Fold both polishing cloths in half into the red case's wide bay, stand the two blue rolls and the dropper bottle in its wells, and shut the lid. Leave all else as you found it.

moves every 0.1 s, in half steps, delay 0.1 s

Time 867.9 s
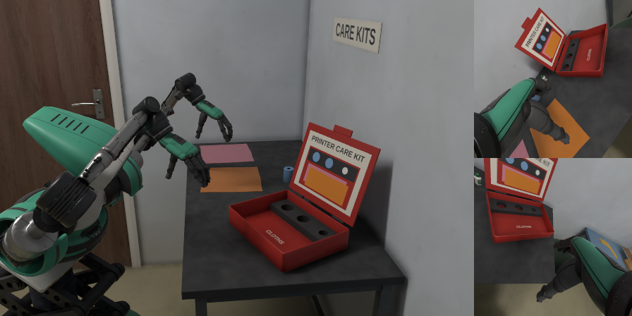C522 R465618507500600500596500471096t515488623i521606624m504606625r487607622l472604602e408601441 L478619596500600500404500530096t515512623i521394624m504394625r487393622l472396602e409629644

hold
R498494502 L498494500
R496480502500500498500e500488502 L496480502500500498500e494482501
R492462501e496472504 L494464501e487464505
R490448501e491456505 L492448503e481444506
R492444501e489452509 L492442501e478430504
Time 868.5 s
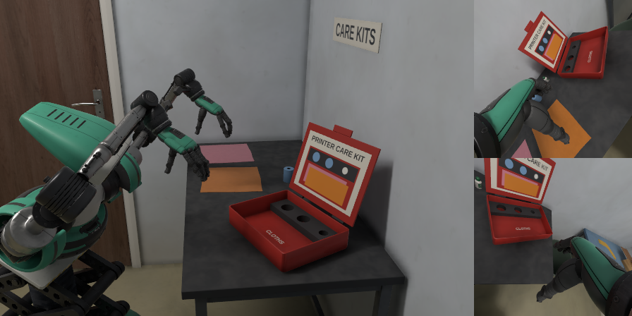C522 R464611507501600500596499471096t515488623i521606624m504606625r487607622l472604602e407595442 L477612597501600500404501530096t515512623i521394624m504394625r487393622l472396602e407621644

R498446502498500498500e489452509 L496446500498500500500e476430504
R502452500e487452507 L500452498e478434504
R502456500500500500500e485452505 L502456500500500498500e481438504
R500456498e486454503 L502456500e483440504
R500458498e488454503 L500456500e483440504
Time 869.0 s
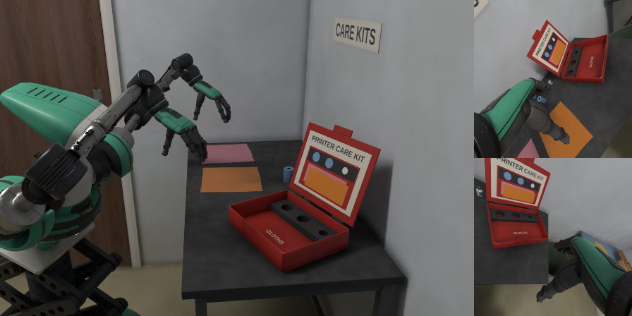C522 R463597508502600500596498471096t515488623i521606624m504606625r487607622l472604602e404583444 L476599597501600500405501530096t515512623i521394624m504394625r487393622l472396602e401604645

R500456500e485452505 L500456500e484436502
R502458500e485454505 L502458500e484438502
R502460500e487458505 L502460500e486440501
R502464498e489460505 L502460498500500500500e488444501
R502466498e490462503 L502464498e490446501
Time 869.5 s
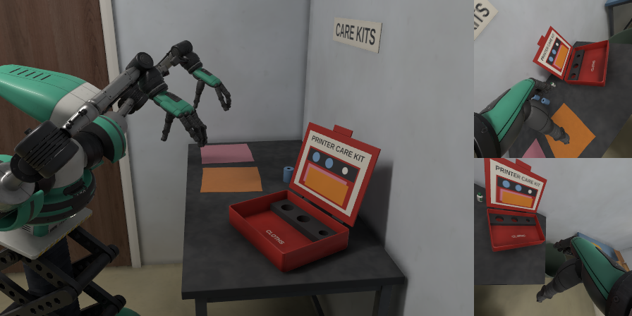C522 R464587507502600500596498471096t515488623i521606624m504606625r487607622l472604602e401571445 L477588597501600500404501530096t515512623i521394624m504394625r487393622l472396602e397587645

R502466498500500502500e492462503 L502466498500500502500e490446501
R504474498e492464501 L504474500e492450503
R504486500e496476500 L504486498e496468504
R504500498502500500500 L504498498e502490502
hold
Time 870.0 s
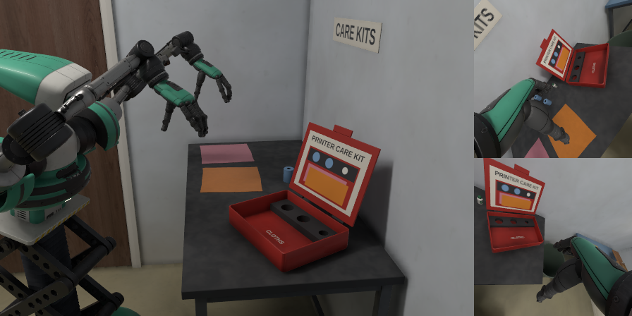C522 R464582507500600500596500471096t515488623i521606624m504606625r487607622l472604602e399564445 L477583597500600500404500530096t515512623i521394624m504394625r487393622l472396602e395577646

hold
hold
R496494502
L496498502
L501504506
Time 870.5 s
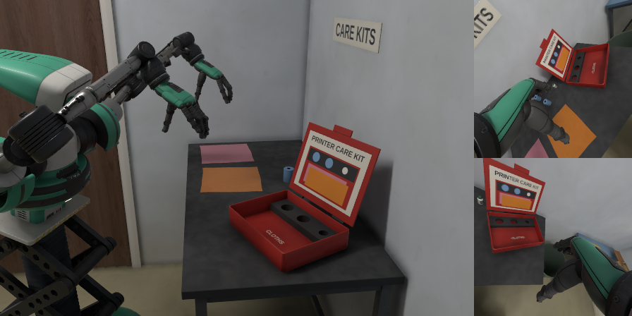C522 R465582507501600501596500471096t515488623i521606624m504606625r487607622l472604602e399565445 L478583596500600500404500530096t515512623i521394624m504394625r487393622l472396602e395578646

L511516513496498502500
L520528522492496501500e503526508
L527542527490496503500e505538511
L533556528488496503500e515552510
L542574522485498505500e521566508
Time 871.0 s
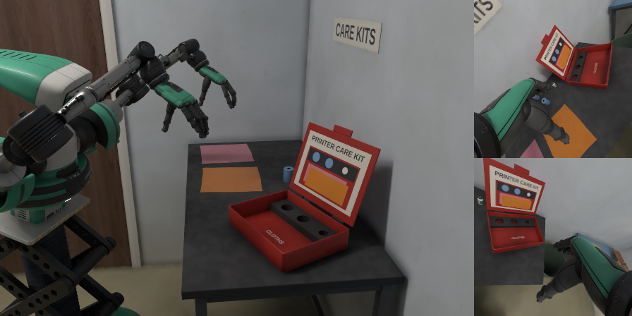C522 R465582507501600501596500471096t515488623i521606624m504606625r487607622l472604602e399565445 L483592602498600493404500527096t515512623i521394624m504394625r487393622l472396602e397586648

L549588509485500505500e530572503
L554600487487504505500e537580496
L554606461489508505500e550580487
L553608435492514503500e557574476
L552598407496520502500e564566464
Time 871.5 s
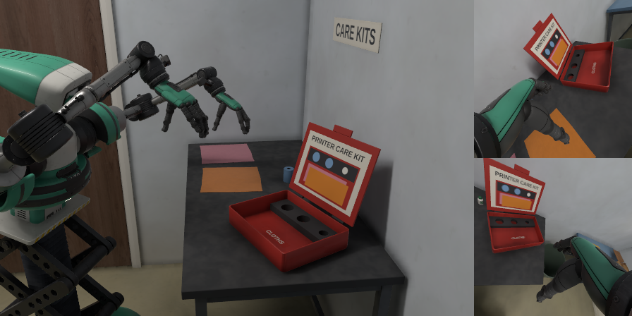C522 R465582507501600501596500471096t515488623i521606624m504606625r487607622l472604602e399565445 L496617596493598482405499532096t515512623i521394624m504394625r487393622l472396602e408606646

L546594384500524500500e571556453
L538580367502526498500e572546445
L527568358507528495500e571534439
L519554357509530491500e565522438
L510540364511530489500e559510438
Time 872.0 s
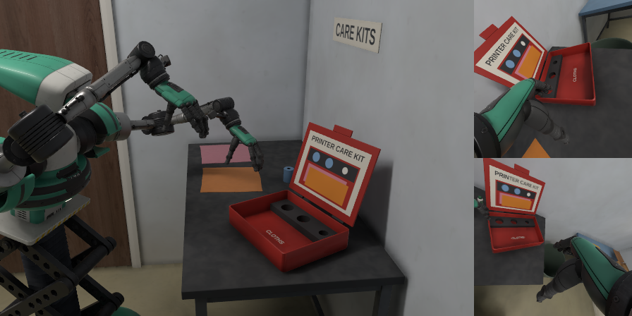C522 R465582507501600501596500471096t515488623i521606624m504606625r487607622l472604602e399564445 L505638562490599487416499554096t515512623i521394624m504394625r487393622l472396602e427617631

L502532378513526487500e550502443
L497522393513524487500e541496450
L495516415511520489500e532494459
L494508437507514491500e521494470
L496504461505510492500e512496481
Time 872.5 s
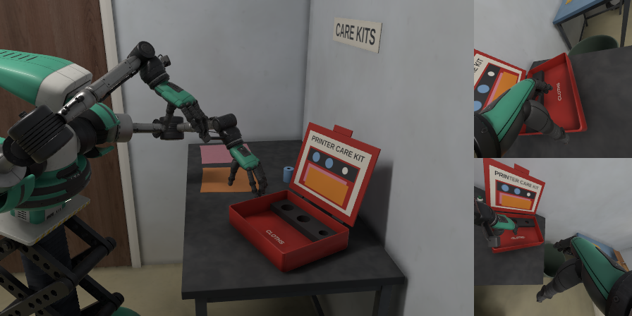C522 R465582507500600501596500471096t515488623i521606624m504606625r487607622l472604602e399565445 L505644537498600499428499570096t515512623i521394624m504394625r487393622l472396602e437617618

L496502481
L498500496
hold
hold
hold
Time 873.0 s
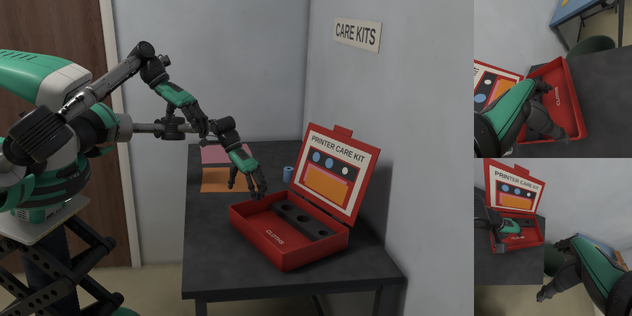C522 R465582507500600501596500471096t515488623i521606624m504606625r487607622l472604602e399565445 L505644535500600500430500571096t515512623i521394624m504394625r487393622l472396602e438616617

B501501503
B504504510
B509508521
B514512532
B518517542
B521521551
